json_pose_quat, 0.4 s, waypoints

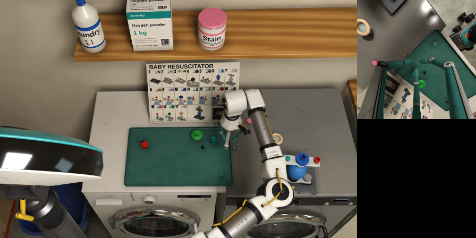R 599 -386 143, -1 0 -100, -28 96 0, 25, tips 0 -19 200, 16 10 199, -16 10 200. Base. Camera -194 -260 1564, 54 5 -84, 4 -100 -4
{"arm": {"position": [0.599, -0.386, 0.143], "rotation": [0.005, 0.140, -0.990, 0.001], "gripper": 0.025, "thumb": [0.000, -0.019, 0.200], "index": [0.016, 0.010, 0.199], "middle": [-0.016, 0.010, 0.200]}, "base": [0.000, 0.000, 0.000]}

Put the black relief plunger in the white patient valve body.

{"arm": {"position": [0.639, -0.283, 0.072], "rotation": [0.003, 0.404, -0.915, 0.001], "index": [0.017, 0.010, 0.199], "middle": [-0.016, 0.010, 0.199]}}
